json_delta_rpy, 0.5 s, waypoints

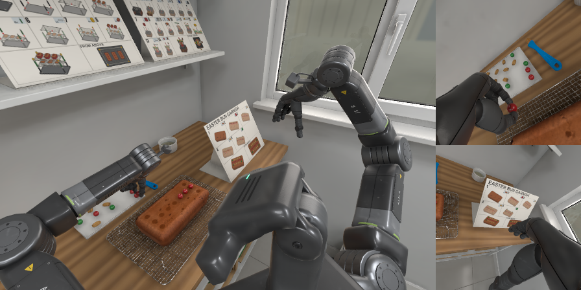R 422 -278 389, 0 0 -100, 100 0 0, 96, tips 15 -12 123, 21 106 124, 4 106 125, -13 107 122, -28 104 102. L 574 207 140, 0 1 -100, -81 -58 0, 6, tips 15 -32 124, 16 -61 125, 7 -45 63, -10 -42 56, -22 -41 51. Base. Camera -51 145 679, 79 -32 -52, -37 -93 0

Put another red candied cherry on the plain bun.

{"right": {"position": {"x": 0.1, "y": -1.1, "z": -0.5}, "rotation": {"roll": 0.0, "pitch": 0.1, "yaw": 0.0}}, "left": {"position": {"x": -42.9, "y": -106.2, "z": -8.4}, "rotation": {"roll": -0.2, "pitch": 0.0, "yaw": 0.4}, "grip": 0.00, "thumb": {"thumb_x": 1.0, "thumb_y": -9.2, "thumb_z": -2.6}, "index": {"index_x": 1.2, "index_y": 9.6, "index_z": -2.9}, "middle": {"middle_x": 0.0, "middle_y": 0.8, "middle_z": 0.6}, "ring": {"ring_x": -0.1, "ring_y": -0.2, "ring_z": -0.1}, "little": {"little_x": 0.9, "little_y": 1.3, "little_z": 1.2}}, "base": {"forward": -0.2, "left": 0.1, "turn_left": 0.0}}
